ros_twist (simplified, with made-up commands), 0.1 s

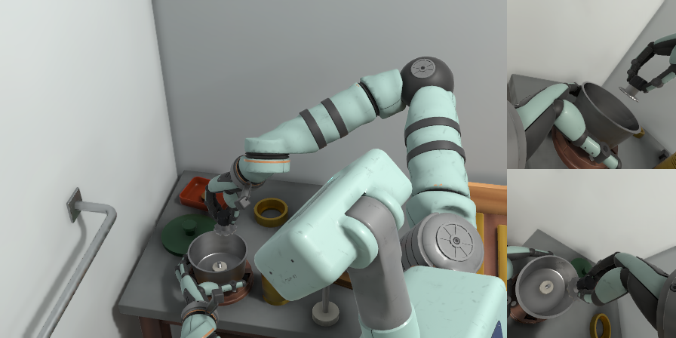R 537 -300 137, 0 -1 -100, 100 -9 0, 19, tips 14 23 104, 17 57 105, 4 54 105. L 530 -247 49, -8 -98 -17, -100 8 0, 81, tips 13 25 95, 18 -103 95, 3 -104 96. Base. Camera -81 553 1072, 42 -66 -62, -86 -50 -5

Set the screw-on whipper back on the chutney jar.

right_twist: {linear: {x: -0.010, y: 0.100, z: -0.072}, angular: {x: 0.02, y: 0.03, z: 0.69}}
right_gripper: {position: 0.004}
right_thumb: {thumb_x: 0.000, thumb_y: 0.000, thumb_z: 0.000}
right_index: {index_x: 0.000, index_y: 0.000, index_z: 0.000}
right_middle: {middle_x: 0.000, middle_y: 0.000, middle_z: 0.000}
left_twist: {linear: {x: 0.000, y: 0.000, z: 0.000}, angular: {x: 0.00, y: 0.00, z: 0.00}}
left_gripper: {position: 0.081}
left_thumb: {thumb_x: 0.000, thumb_y: 0.000, thumb_z: 0.000}
left_index: {index_x: 0.000, index_y: 0.000, index_z: 0.000}
left_middle: {middle_x: 0.000, middle_y: 0.000, middle_z: 0.000}
cmd_vel: {linear: {x: 0.000, y: 0.000}, angular: {z: 0.00}}
